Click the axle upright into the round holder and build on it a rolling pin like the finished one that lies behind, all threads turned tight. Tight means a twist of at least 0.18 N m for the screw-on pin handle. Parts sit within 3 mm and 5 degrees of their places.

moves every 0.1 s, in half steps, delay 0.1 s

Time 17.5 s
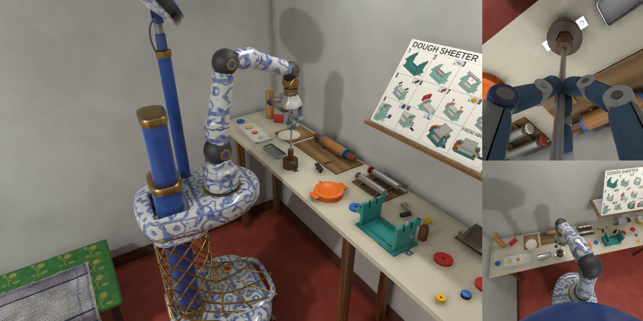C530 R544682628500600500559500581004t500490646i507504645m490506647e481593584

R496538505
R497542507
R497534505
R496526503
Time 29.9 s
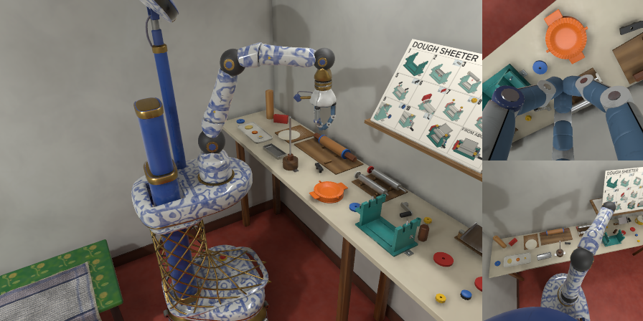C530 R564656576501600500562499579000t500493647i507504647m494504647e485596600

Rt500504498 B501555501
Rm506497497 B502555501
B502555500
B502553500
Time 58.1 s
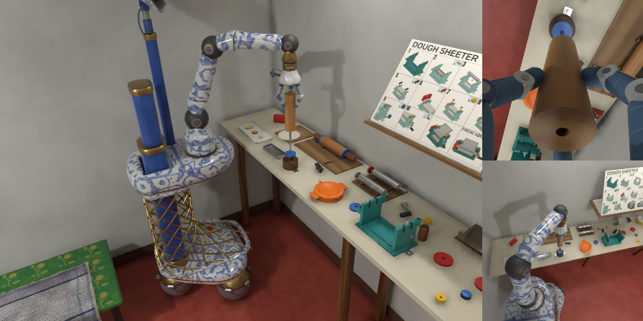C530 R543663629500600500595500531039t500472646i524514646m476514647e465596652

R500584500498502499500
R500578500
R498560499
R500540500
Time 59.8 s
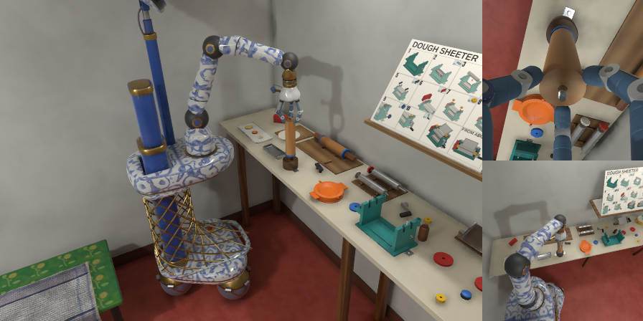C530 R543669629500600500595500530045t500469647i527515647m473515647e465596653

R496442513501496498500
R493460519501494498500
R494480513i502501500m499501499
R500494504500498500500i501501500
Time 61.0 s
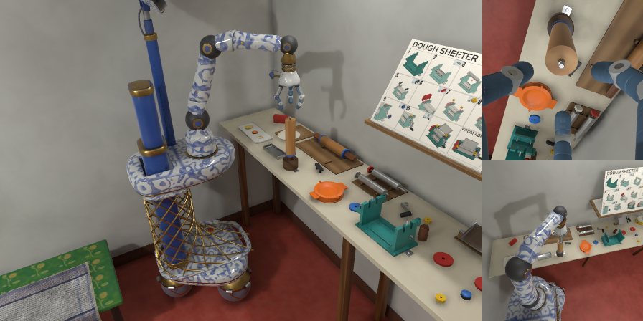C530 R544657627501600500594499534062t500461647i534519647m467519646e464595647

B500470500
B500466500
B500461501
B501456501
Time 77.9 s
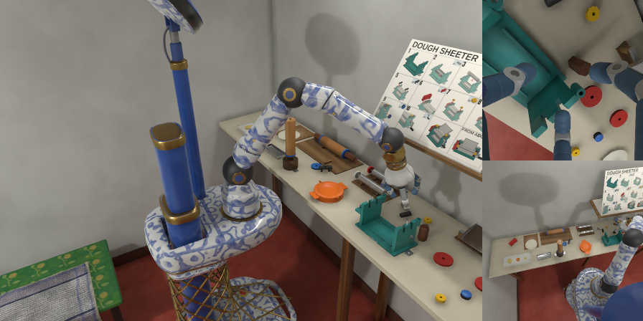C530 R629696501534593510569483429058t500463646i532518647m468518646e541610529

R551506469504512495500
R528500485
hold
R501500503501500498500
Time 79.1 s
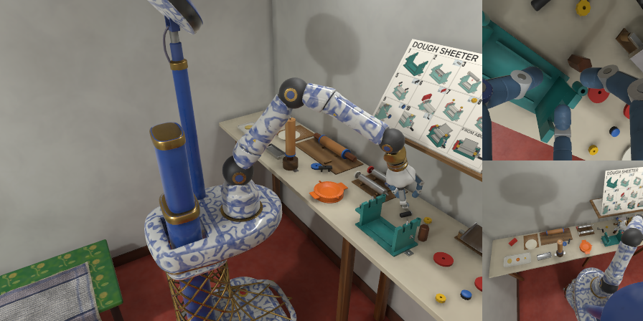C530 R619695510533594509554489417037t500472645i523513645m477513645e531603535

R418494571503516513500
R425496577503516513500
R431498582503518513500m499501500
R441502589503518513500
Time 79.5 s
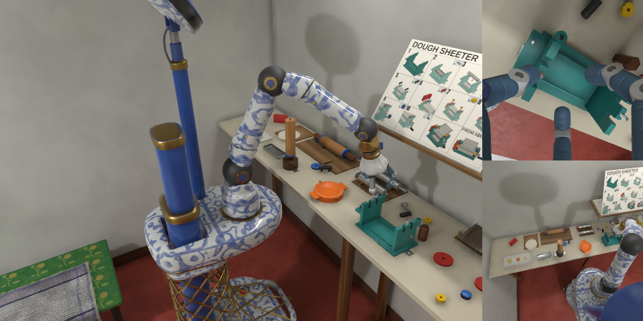C530 R604694524527596507546494411050t500467646i528516647m472516647e516596540

R449508595503516513500
R458512600503516513500
R468514602501516512500
R474518603501516512500
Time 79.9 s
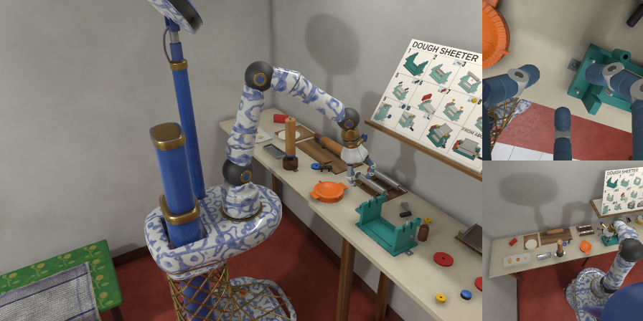C530 R593697548519598505533498405050t500467646i528516647m471517647e510595544

R478520603501516512500
R480520604502518510500e508514551
R482522605502516510500
R484522606500516509500
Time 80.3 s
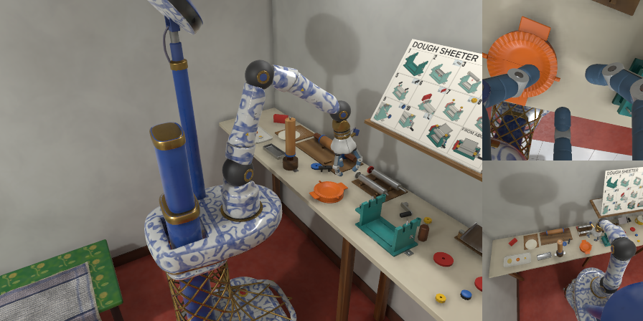C530 R588701570512599503520500402050t500467646i528516647m471517647e511597555

R485524604500516509500
R486524602500516509500
R487526603500516509500
R489528604501516507500
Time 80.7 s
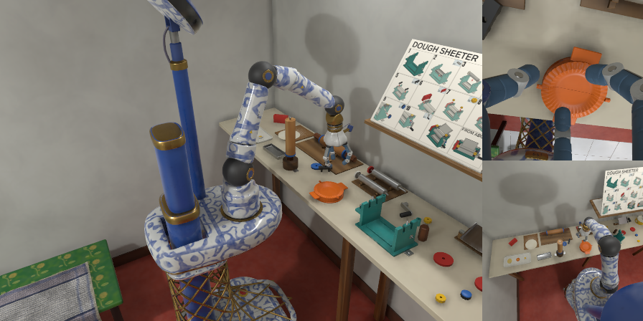C530 R585706590506600501509500400050t500467646i528516647m471517647e515604568

R490526602501516507500
R490526593500516509500
R493536564
R496542531501504503500
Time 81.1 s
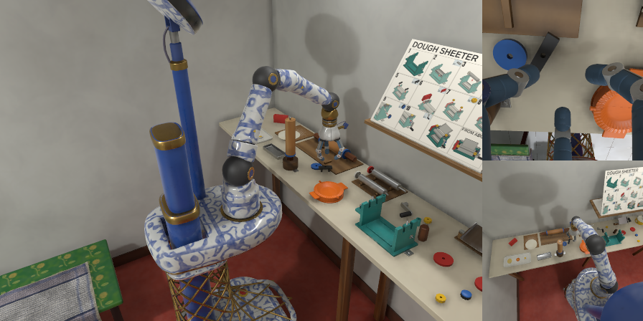C530 R583712611500600499497499400050t500467646i529516647m471517647e518612580

R499526511
hold
R499500497
R499500497
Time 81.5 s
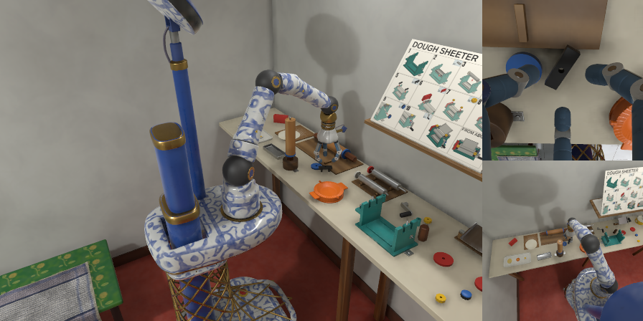C530 R582717614500600499497499400050t500467646i529516647m471517647e519614582

R501502498t500502500i498499500m502499500
R499518497t500504499i494497498m505497498
R496534494t500502500i499499500m502499500
R496538494500502500500
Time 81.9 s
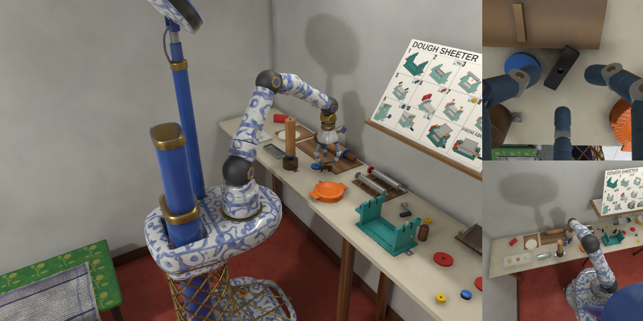C530 R582721613500600500497500400043t500470646i525515646m474515646e520615583

R498536495
R499532497
R498530499
R500518500
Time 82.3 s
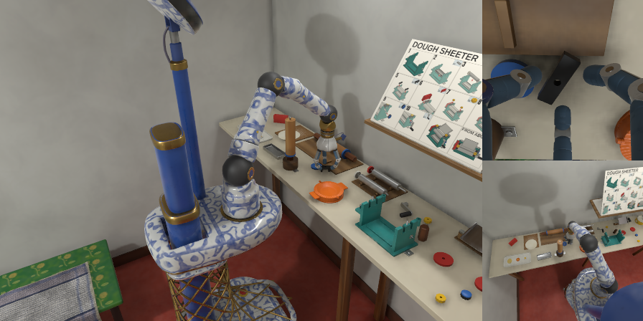C530 R581728612500600500496500400046t500469646i527515647m473515647e522618584

hold
hold
Rt500502500i497499500m503498500
Rt500505500i495497500m505497500
hold
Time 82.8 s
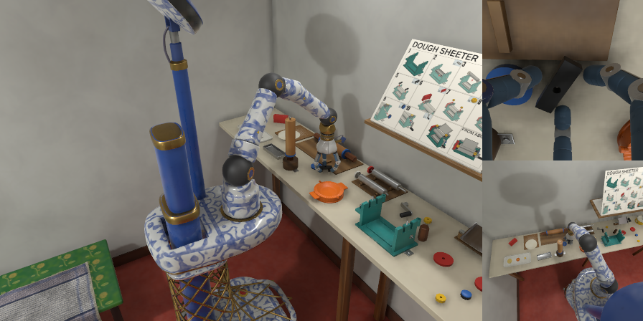C530 R582729612500600500496500400043t500470646i526515647m475515647e522618585

Rt500504500i495497500m505497500
Rt500504500i495497500m505497500
Rt500504500i495497500m505497500
Rt500504500i495497500m505497500
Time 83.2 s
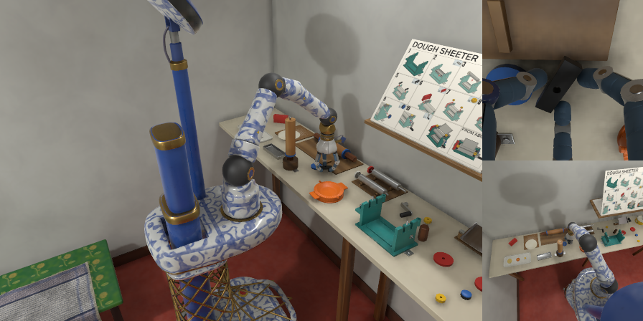C530 R582729612500600500496500400028t500477646i519511647m481511647e522618585

Rt500504500i495497500m505497500
Rt500499500i495497500m505497500
Rt500499500i500500499m505497500
Rm506496499
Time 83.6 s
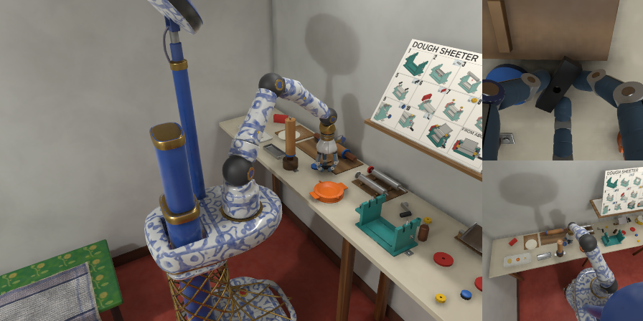C530 R582729612500600500496500400023t500477647i515509647m485509647e522618585

Rt500503499i497498498m502498498
Rt500507497i492495497m505496496
Rt500507498m504497497
Ri495497499
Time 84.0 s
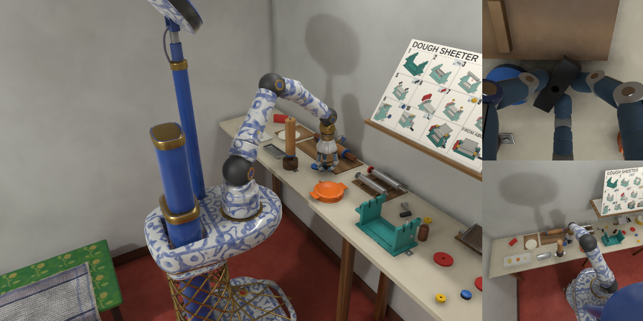C530 R582729612500600500496500400018t500477646i512508645m488508646e522618585

Rt500505499i497497499m504496498
Rt500505498
Ri497496498
hold
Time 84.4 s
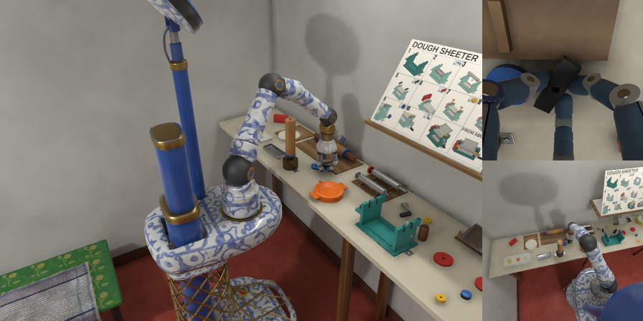C530 R582729612500600500496500400016t500477647i511508646m490508646e522618585

hold
R500496500
R500492500
R500486500
R500484500500494500500
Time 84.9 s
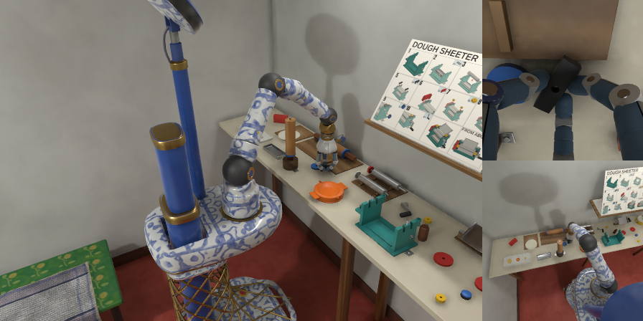C530 R582728612500600500496500400016t500477647i510508645m490508646e521618584

R500490500500472500500
R500498500500446500500i498495498m502496498
R500500500501422498500
R501498498501406498500
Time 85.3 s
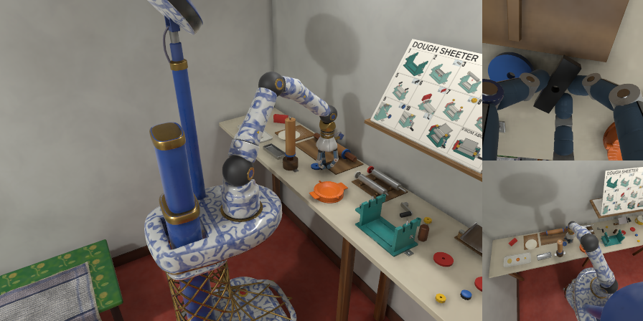C530 R582727612500600500525500403016t500477647i511507645m490507646e523616581

R501498498500398500500i497497498m503497498
R500500500500394500500
R500500500500394500500
R498500499500402500500
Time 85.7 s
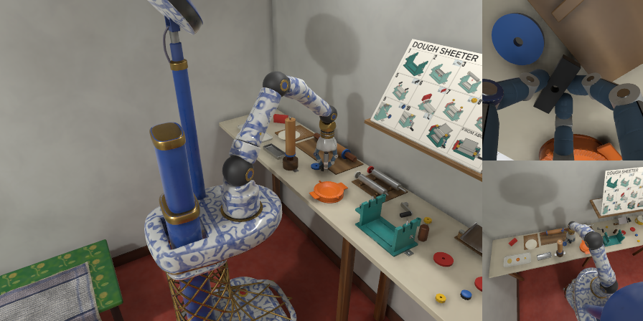C530 R582727612500600500586500449016t500477647i510507645m490507645e527615576

R495500496500426500500
R492500494500450500500
R488500492500462500500
R487502491500464500500
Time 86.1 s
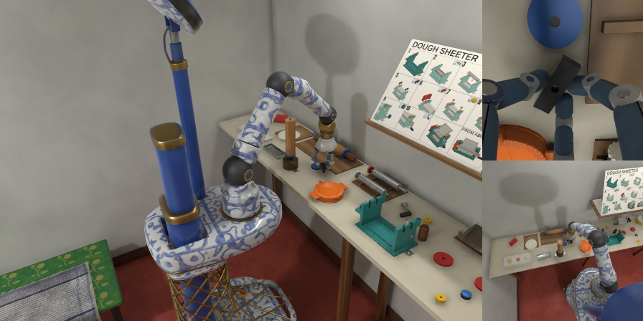C530 R580727611500600500600500498016t500477647i510507645m490507645e529613573

R487502489500464500500
R491502491500466500500
R494506495500480500500
R498510499
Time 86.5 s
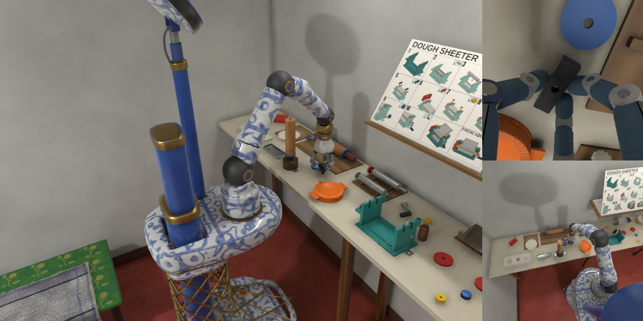C530 R578727610500600500597500523016t500477647i510507645m490507645e529612570

R500510500
R500506500
R500504500500500500500
hold
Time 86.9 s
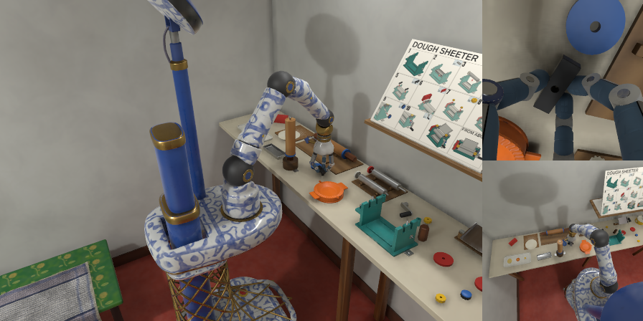C530 R578729610500600500597500524016t500477647i510507645m490507645e530613571

hold
hold
Rt500504498i499498499m501498499
Rt500500499i506502501m494502501
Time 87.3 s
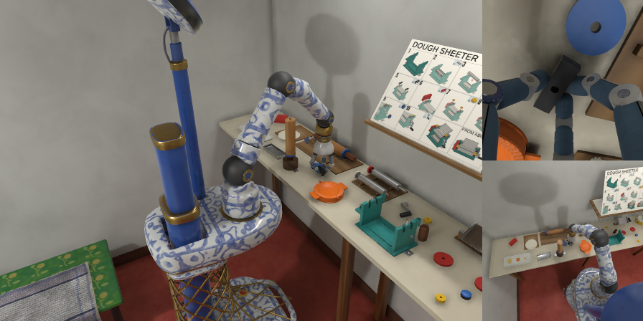C530 R578730610500600500597500524016t500477647i510507645m490508645e530613571

Rt500495500i513506502m486506502
Rt500493500i515507501m485507501
Ri512506501m488506501
Ri506503500m494503500
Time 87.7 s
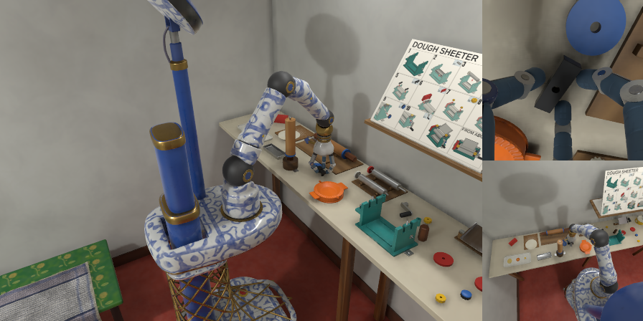C530 R578730610500600500597500524042t500470646i525515647m475515647e530613571

hold
hold
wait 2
R498470499t500494500i505503500m495503500
R496446507500498500500t500492500i507504500m493504500
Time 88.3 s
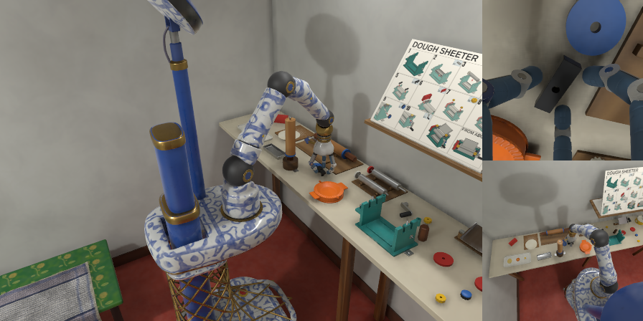C530 R578727610500600500597500524046t500469646i527516647m473516647e529612570

R489452537500492500500
R481474566500488500500
R481490566500488500500
R484496550500490500500
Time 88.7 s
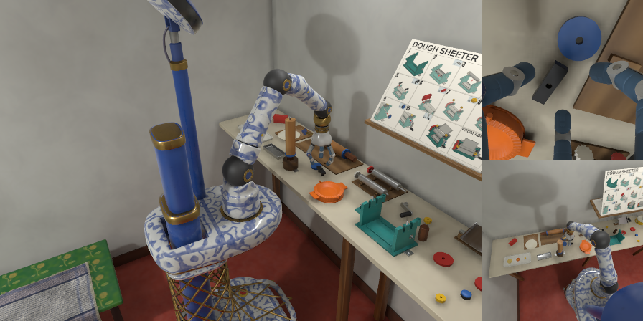C530 R575720619500600500595500530059t500462646i533519647m467519647e526612573

R491498527500494500500
R497500510
hold
hold
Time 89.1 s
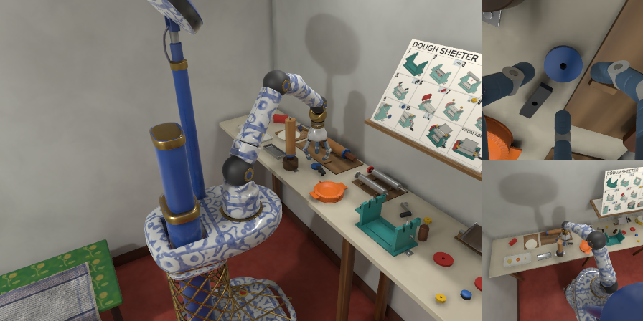C530 R573720624500600500594500534060t500462646i533519647m467519647e526613575

R500522500i499499500m501499500
R499542502i499500500
R499546502
R499540502
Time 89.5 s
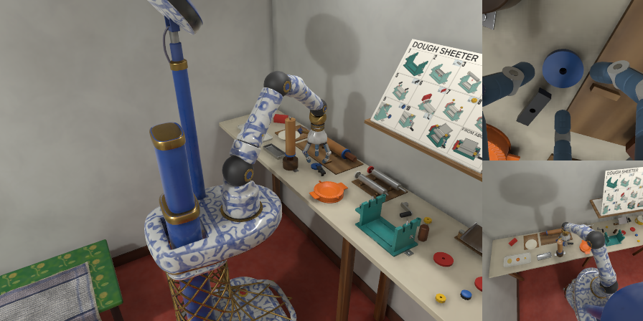C530 R573726625500600500594500534059t500462646i532519647m468518647e528616577

R500536500
R500528500
R500516500m499500500
Ri501500500
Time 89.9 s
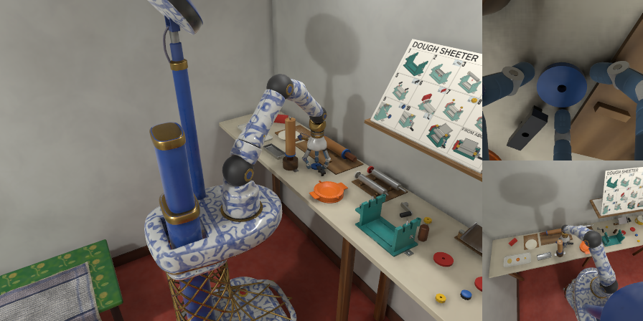C530 R573732625501600500594499534058t500462646i532519646m468518646e529618579

Rm499501500
Rt500501500
Rt500502500i498499500m502500500
Rt500504500i496498500m504498500
hold
Rt500504500i496497500
R501506498t500504500i497497500m503498500
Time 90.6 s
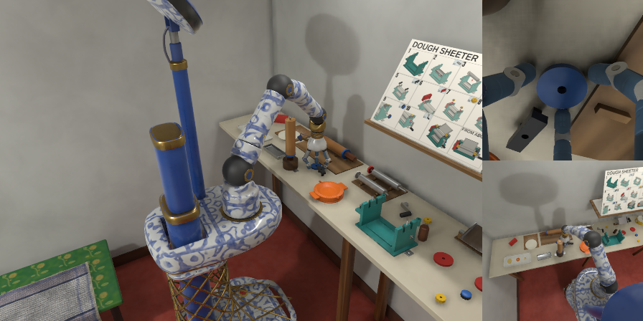C530 R573732625500600500594500534053t500464646i529517646m470517646e529618579

Rt500504500i497497500m503498500
Rt500505500i497498500
Ri496498500m503498500
Rt500505500
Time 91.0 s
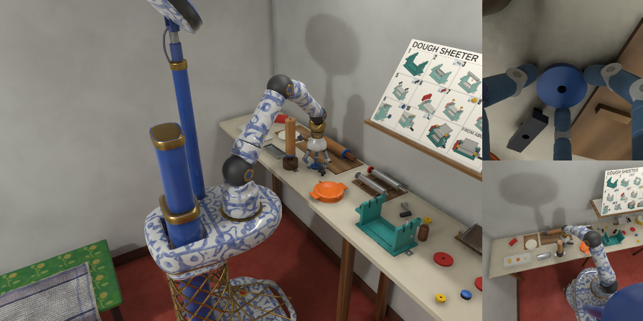C530 R573732625500600500594500534048t500466647i526515646m473516646e529618579

Rt500505500i496498500m503498500
Rt500505500i501501500m499501500
Rt500502500i499499500m501500500
Rt500505498i494497498m505497498
Rt500508497i489494496m510494497
Rt500509497i489494496m510494497
Rm510495497
hold
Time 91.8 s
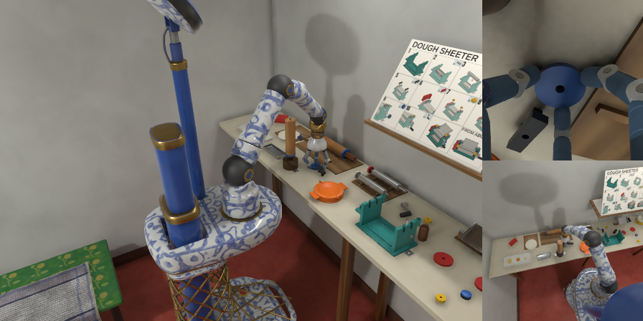C530 R573733625500600500594500533044t500468646i524514646m474514646e529618579

hold
R500498500
R500488500
R500476500
R500468500
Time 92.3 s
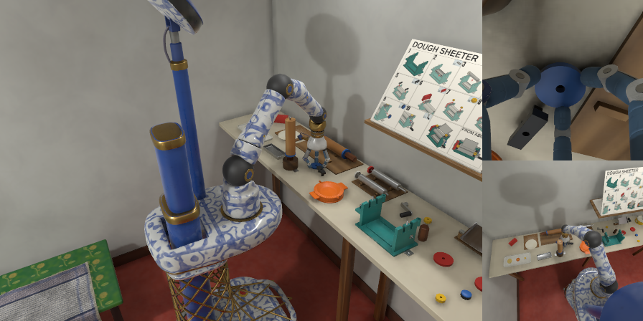C530 R573730625500600500594500533043t500468646i524514646m474515646e528617578

R500466500
R500466500
R501480498
hold
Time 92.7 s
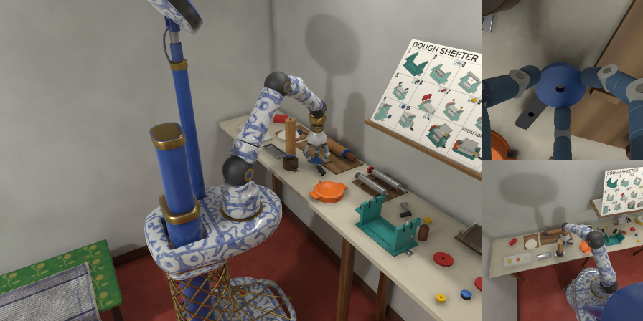C530 R573724625500600500594500534043t500468646i524514646m474515646e527614576

R500498500
hold
hold
hold
R507470499
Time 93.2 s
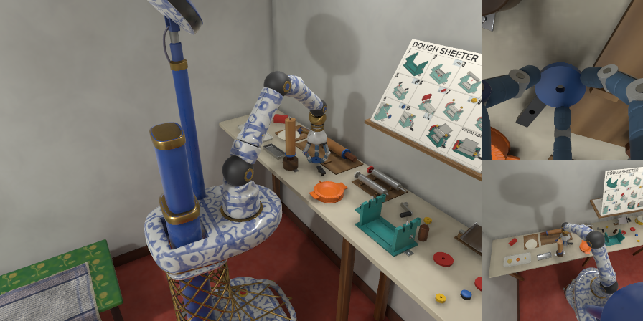C530 R573724625500600500594500534043t500468646i524514646m474515646e527614576

R512436499
R514412498
R517400502
R509396500499498502500
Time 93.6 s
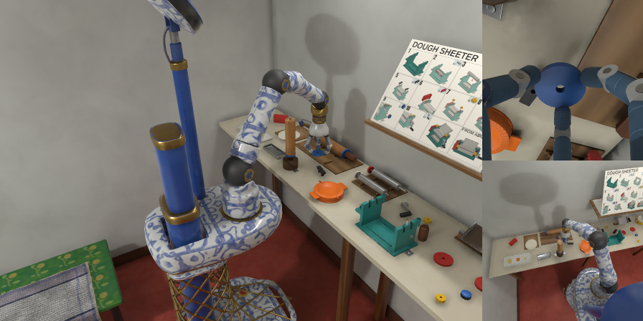C530 R576709625500600500594499534043t500468646i524514646m474515646e524610571

R495396497
R476400495500498500500
R461404490
R452406485
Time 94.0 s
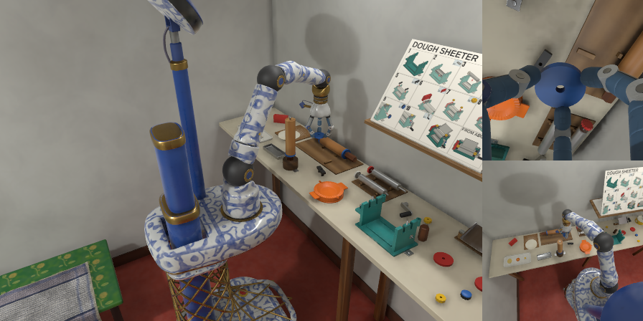C530 R572684623500600501594499535043t500468646i524514646m474515646e517603565

R448408488499498502500
R442412496
R435418506
R429430518497498501500
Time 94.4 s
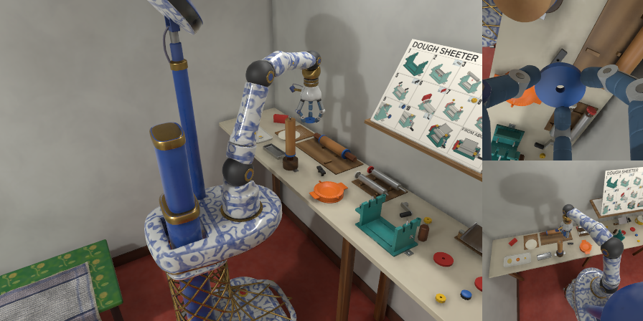C530 R559664622500600501593499536043t500468646i524514646m474515646e508598559

R428442529
R437456529
R452470521
R474484512
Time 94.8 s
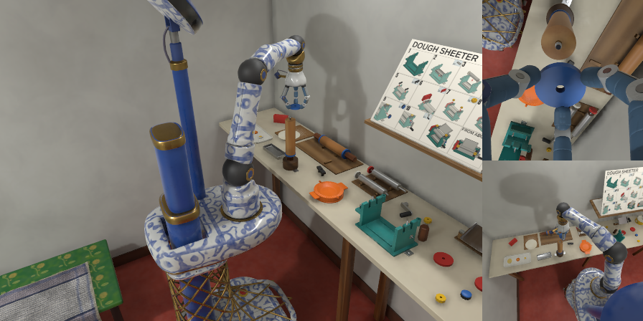C530 R547655628500600500593500537043t500468646i524514646m474515646e504597558

hold
hold
hold
R501522503
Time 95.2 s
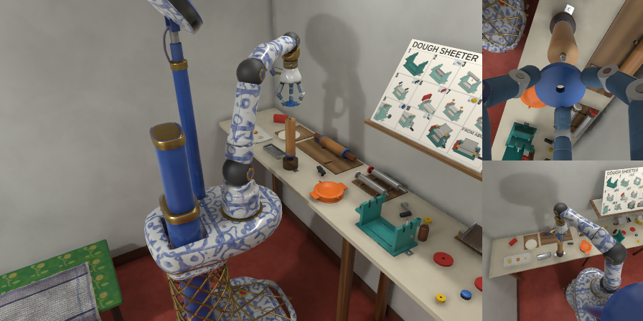C530 R545654629500600499593500536043t500468646i524514646m474515646e504597559

R500546504
R497554505
R498548504
R499534502
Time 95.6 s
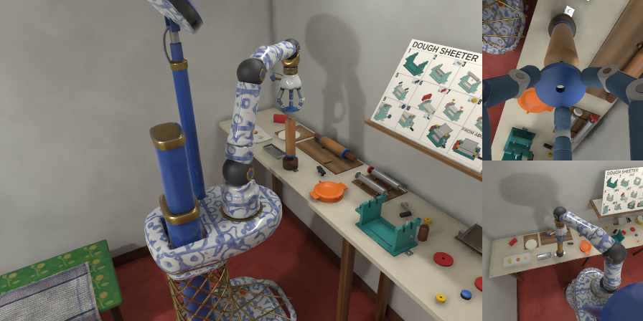C530 R545663630500600499593500537043t500468646i524514646m474515646e504597559

R499522502
R500516500
R500514500
R500508500
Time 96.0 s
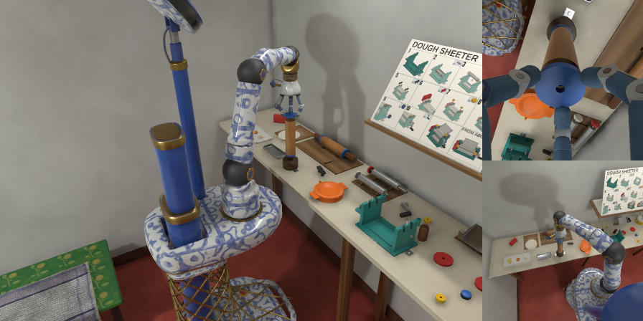C530 R545668630500600499593500537043t500468646i524514646m474515646e504597560

hold
hold
R501502498502514501500
R501508498502530501500
